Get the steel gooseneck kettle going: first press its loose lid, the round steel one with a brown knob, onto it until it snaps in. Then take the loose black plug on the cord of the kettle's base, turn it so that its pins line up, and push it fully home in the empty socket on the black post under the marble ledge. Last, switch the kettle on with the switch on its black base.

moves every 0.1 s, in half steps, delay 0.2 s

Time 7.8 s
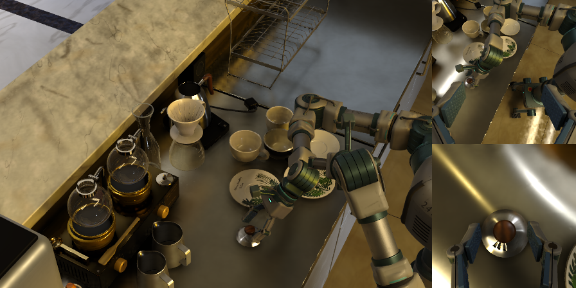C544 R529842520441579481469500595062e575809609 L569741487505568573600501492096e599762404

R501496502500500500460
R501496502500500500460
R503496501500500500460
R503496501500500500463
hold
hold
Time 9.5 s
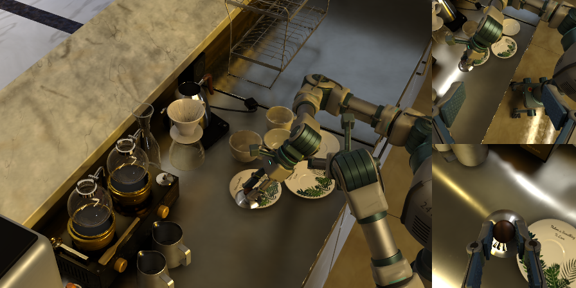C544 R527819539439579490483500599028e581797619 L568741487505568573600501492096e599762404

R493464599500518500500
R495462598500518500500
R495460598503516501500
R495462598502516499500
R495464598500518500500
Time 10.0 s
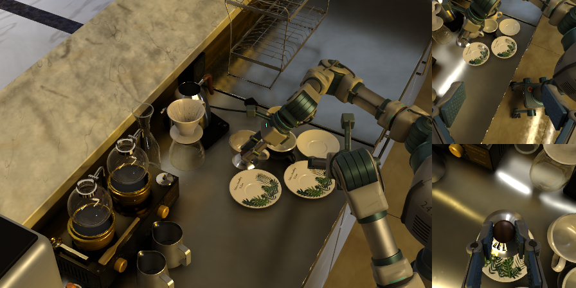C544 R525809569439579500501501600028e595794636 L568741487505568573600501492096e599762404

R495462598501518502500
R495462598501518502500e533488523
R493462597500516500500e529488520
R482466596500516500500e519492513
R471470593503516501500
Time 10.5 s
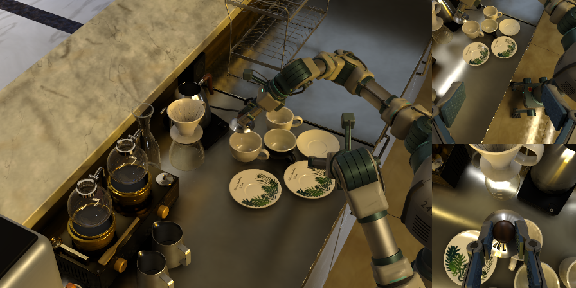C544 R523799596439579510517501599028e605792644 L568741488505568573600501492096e599762404

R456476587503514501500
R446480580501514502500
R441484571501512502500
R441486559503510501500
R453490544503508501500
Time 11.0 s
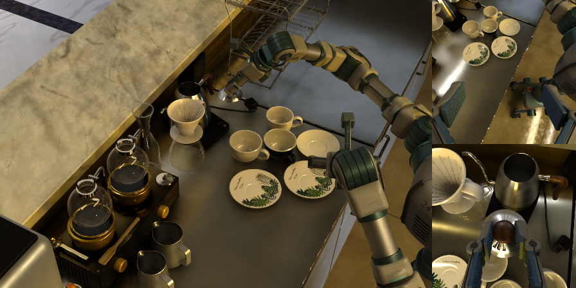C544 R511793621442579518530501595028e604790643 L568741488505568573600501492096e599762404

R469492527
R485494511
R496494501
R501496497501502502500
hold
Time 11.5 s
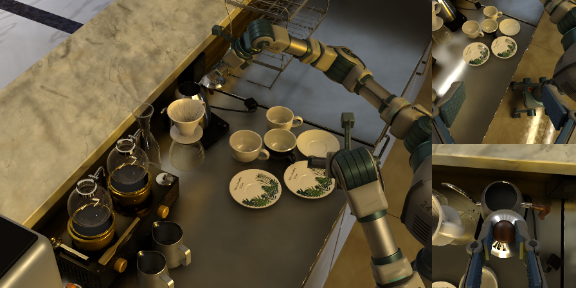C544 R501792630443579521534500594028e600789639 L568741488505568573600501492096e599762404

hold
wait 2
R503494495
R502494493
hold
R503496495
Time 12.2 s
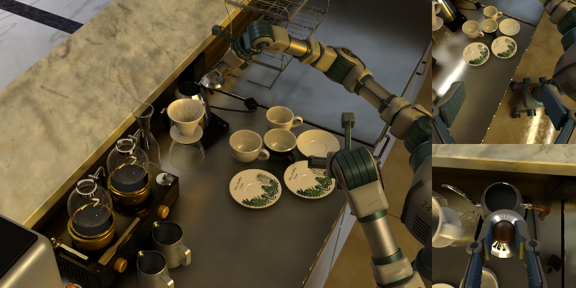C544 R501792630442579521535500594028e600789639 L568741488505568573600501492096e599762404

hold
hold
R483502505
R462510512
R446516515
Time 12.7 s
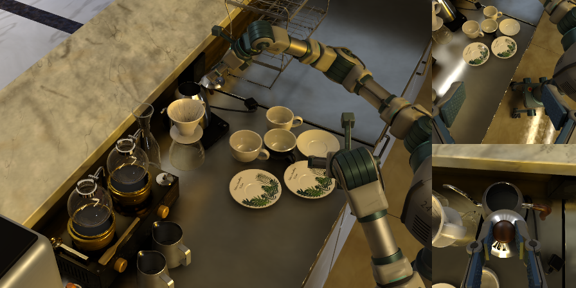C544 R500792630442579521535500594028e599789638 L569741488505568573600501492096e599762404

R440518517
R446518515
R459518511
R477518505
R490518503
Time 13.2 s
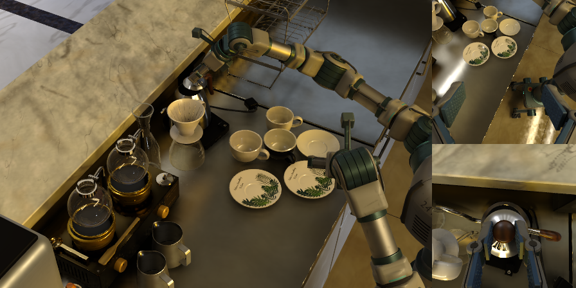C544 R485798634443579521535500594028e590788629 L568741488505568573600501492096e599762404

R500518500
R503520497
R503518497
R504512499
R504518499
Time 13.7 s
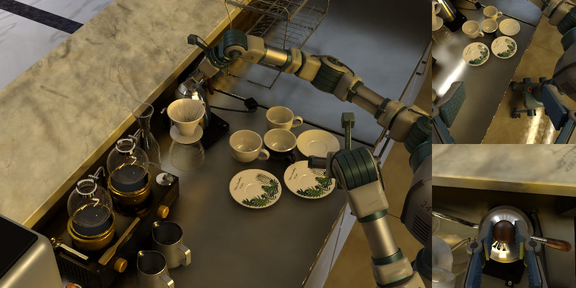C544 R483804635442578522535500594028e590791630 L569741488505568573600501492096e599762404

R504522499
R504522499
hold
hold
hold
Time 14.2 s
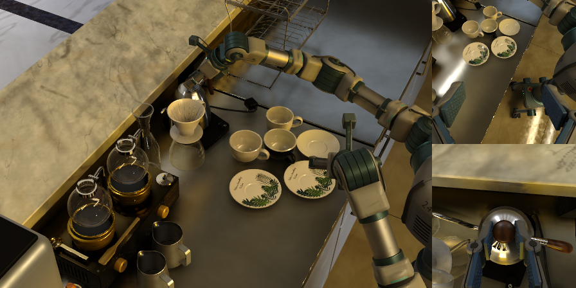C544 R483804634440577522535500594028e590792631 L569741487505568573600501492096e599762404

R504514499
R503504497
R503498497
R505494496
hold
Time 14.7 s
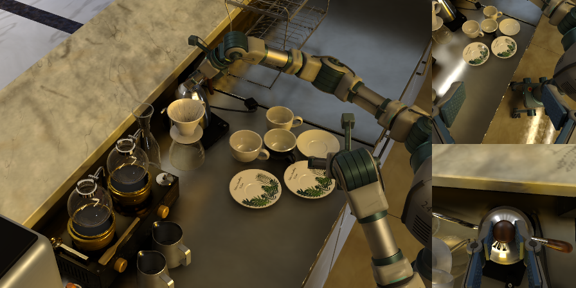C544 R483804634442578522535500594028e590792630 L568742488505568573600501492096e599762404

hold
R505494496500500500528
hold
hold
R504496499
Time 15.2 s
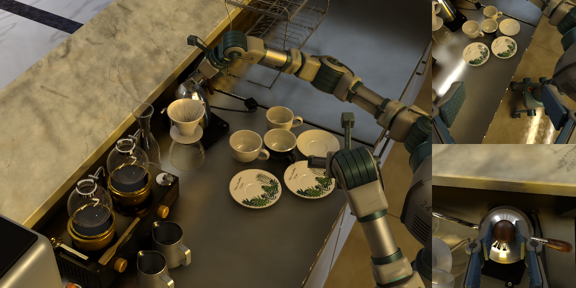C544 R483804634442579522535500594037e590791630 L568741488505568573600501492096e599762404

R506494498
R515476493
R529460491497500499500
R553464496493506492500
R575480504487512485500
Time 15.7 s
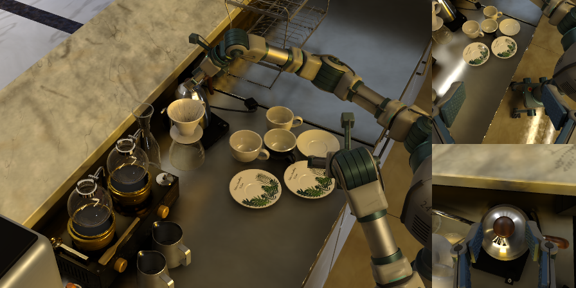C544 R486800634442579521535500594057e591790631 L568741488505568573600501492096e599762404

R583500511481518481500
R587518516480520477500
R586526519480520475500
R586526521478520476500
R586526519478520476500e534508527
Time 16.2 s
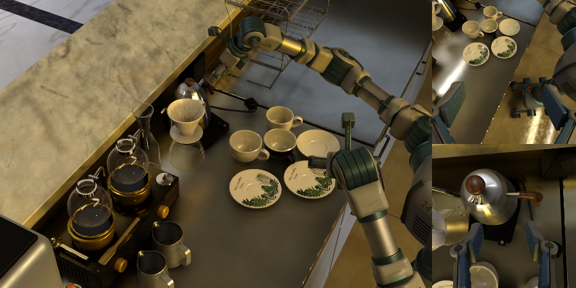C544 R505800637458589517548506587057e598790638 L569741488505568573600501492096e599762404

R584526520478520476500
R575526518478520476500
R567530519480520475500
R554534519480520475500
R541538518478520476500e506504505
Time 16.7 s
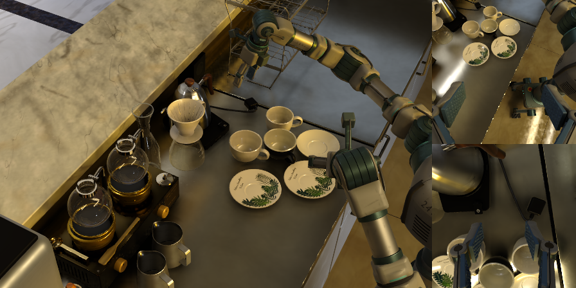C544 R528809643482598503567510573057e609793647 L569741488505568573600501492096e599762404

R529540518478520476500e499500498
R521540521480522477500
R512542519480520477500
R508544518480520477500e471498482
R507540517481518479500
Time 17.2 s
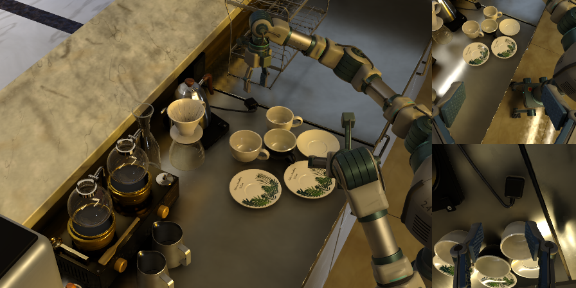C544 R535821649503599484582507556057e609795647 L569741488505568573600501492096e599762404

R507534517484518482500
R506528511487514485500
R504518507491508490500e474494479
R503506503497504497500
R504498499
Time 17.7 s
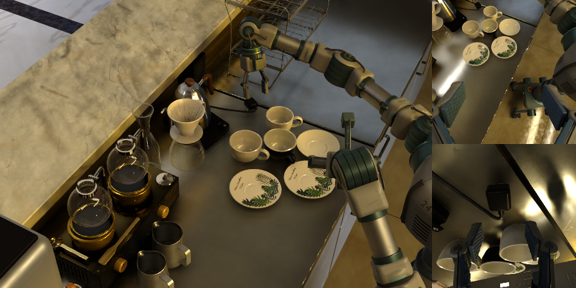C544 R536831654516593468590500544057e602794642 L568741488505568573600501492096e599762404

hold
hold
R493508504500494500500
R484518509500490500500
R487526504502492499500
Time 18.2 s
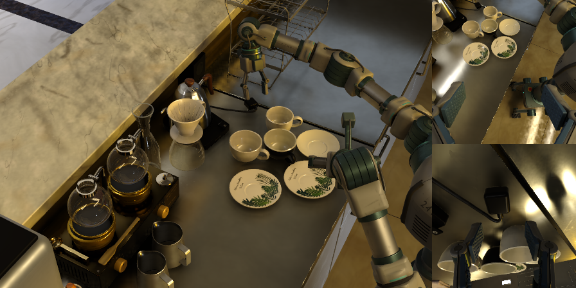C544 R536831654515593468590500543057e602794642 L569741488505568573600501492096e599762404

R496528499
R502528499
R504524499
R505512496
hold
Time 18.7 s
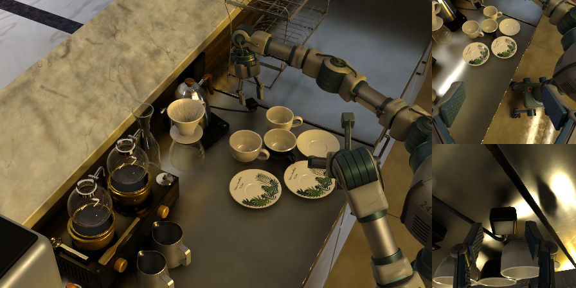C544 R533840656517593469588500548057e596797637 L569741488505568573600501492096e599762404

R503496497
R503496497500500500460
R503496497500500500460
R505496496501500502460
R505496496501500502460
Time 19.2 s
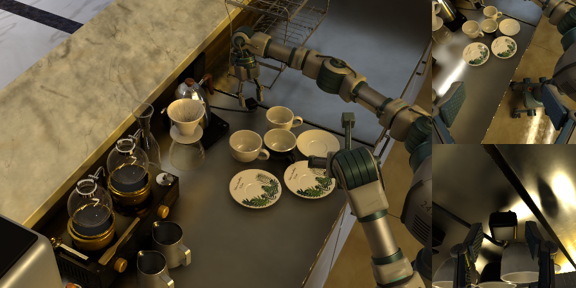C544 R533841656518593469588499548047e596797637 L568741488505568573600501492096e599762404

R505496496500500500490
R503496495500500500490
R503496495500500500490
R505496496
hold
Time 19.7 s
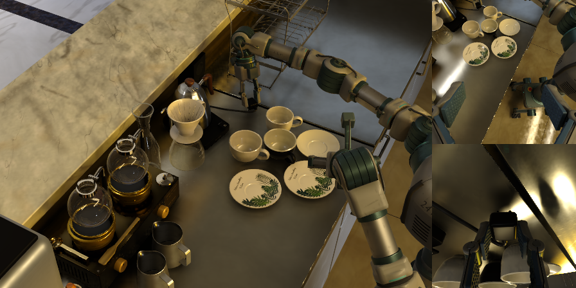C544 R533841656517593469588500548035e596797637 L568741488505568573600501492096e599762404

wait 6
R505496496
hold
hold
R505484496506498506500
R503472497512496511500
R501468502518492517500
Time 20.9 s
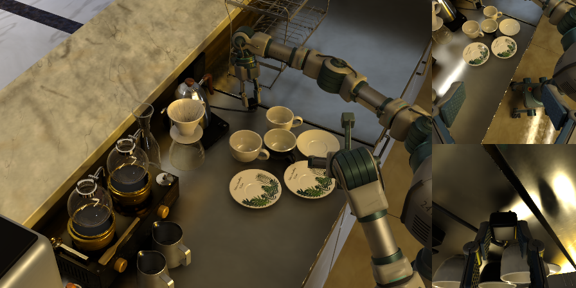C544 R533840656516594471588500548035e599797639 L568741488505568573600501492096e599762404

R494472506522490522500
R488480510522490524500
R483488514522492524500
R480492517525492526500
R480492517526490528500
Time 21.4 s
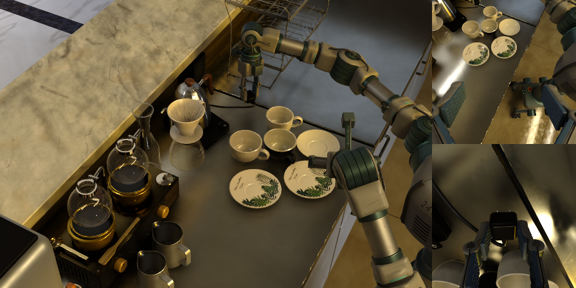C544 R531835658501599488583506556035e607796646 L569741488505568573600501492096e599762404

R481492519526492528500
R481492519525492526500
R482492516525492526500
R480492517527490525500
R480492517527490525500
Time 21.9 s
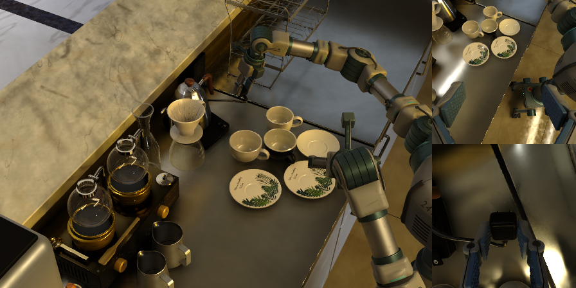C544 R525834664474596513575511566035e618797652 L569741488505568573600501492096e599762404

R480492517525492526500
R480492515525492526500
R478492515525490526500
R476492516525490526500
R476492516527490525500
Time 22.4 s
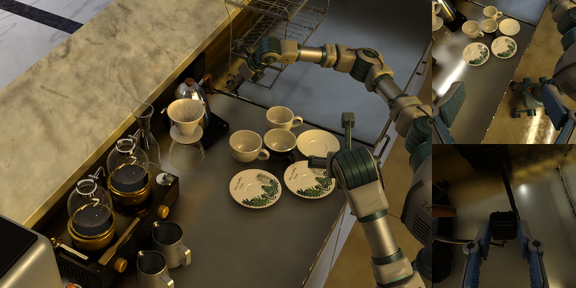C544 R519833668453583529566511574035e624799654 L569741488505568573600501492096e599762404

R476494516527492525500
R473492515526490528500
R473492515526490528500
R473492515525492526500
R475492512524492524500
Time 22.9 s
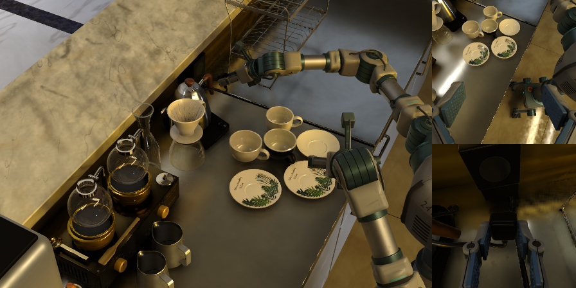C544 R511832673432561541556507583035e629802656 L568741488505568573600501492096e599762404

R478494511522492522500
R484494509518494517500
R489494506512496511500
R496494499506498506500
hold
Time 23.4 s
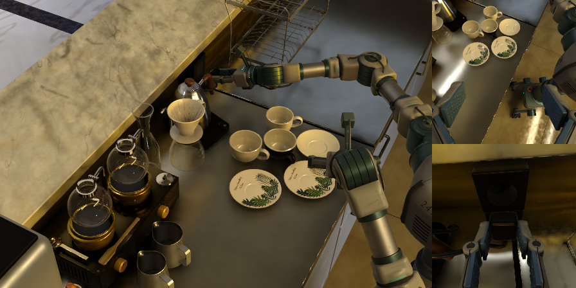C544 R504832677419537545549500587035e630805656 L569741488505568573600501492096e599762404

hold
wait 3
R499494498
R498494501
R500494500
hold
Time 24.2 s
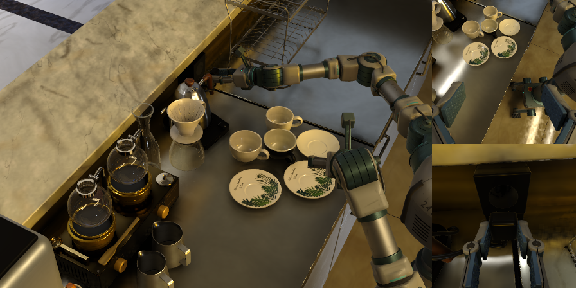C544 R504832677418536545548500588035e629805656 L569741488505568573600501492096e599762404

hold
R489490506500500500500
R476488512499500498500
R476490512
R482492508500500500500
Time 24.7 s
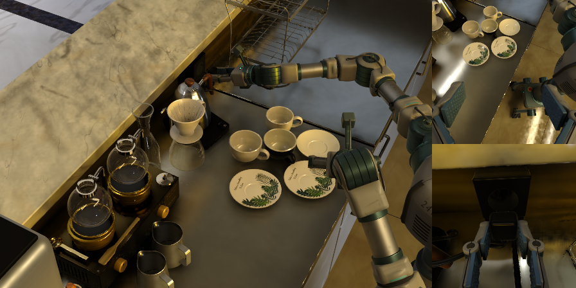C544 R501831679418537545548500588035e626805655 L569741488505568573600501492096e599762404

R485494507
R487494506
hold
hold
R500496500
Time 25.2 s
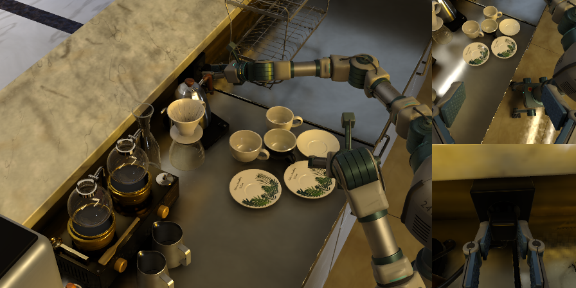C544 R497830681418537544548500588035e622805654 L569741488505568573600501492096e599762404

hold
R498496501
R493496504e481494493
R487496506
R482496510
R476496512
R476496512
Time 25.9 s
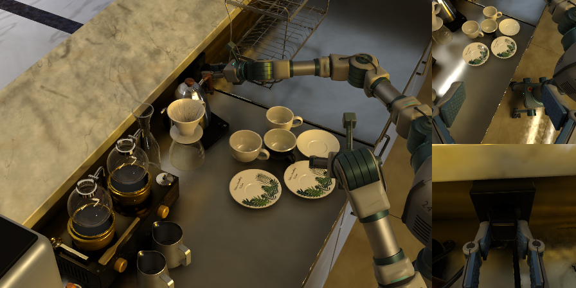C544 R496830681419538544548500588035e621804653 L569741487505568573600502492096e599762404

R473494515
hold
R473494515
hold
hold
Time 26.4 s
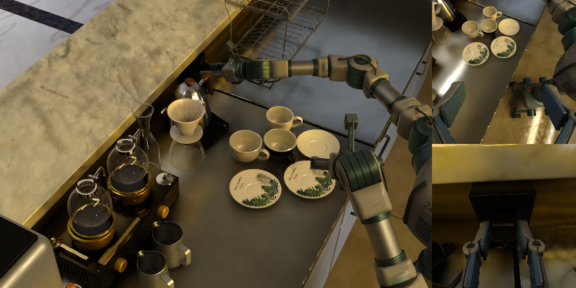C544 R495830682419538545548499588035e619804652 L569741487505568573600502492096e599762404

R475494514
R473494515
R473494515
hold
hold
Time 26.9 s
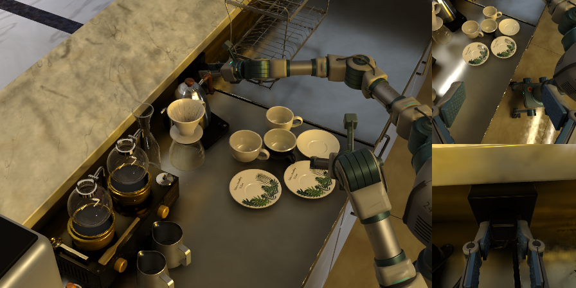C544 R494831682419538545548499588035e618804652 L569741487505568573600502492096e599762404

hold
R487494506
R494494502
R501494497
R505494496
R505492496
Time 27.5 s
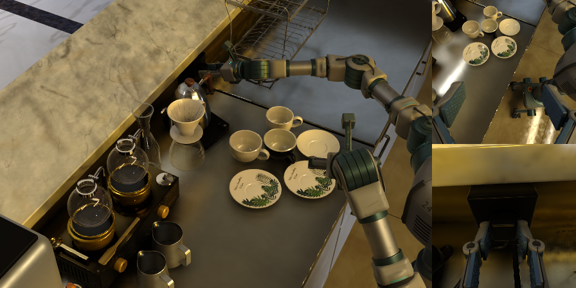C544 R494831682419538545548499588035e619804652 L568741488505568573600501492096e599762404

hold
R505492494
hold
R505492494500500500520
hold
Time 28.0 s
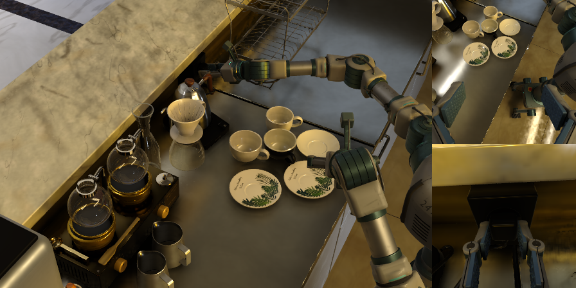C544 R494831682419537545548500588035e620804653 L568741488505568573600501492096e599762404

R507494496
hold
R505498496
R519494488
R539490477500498500490
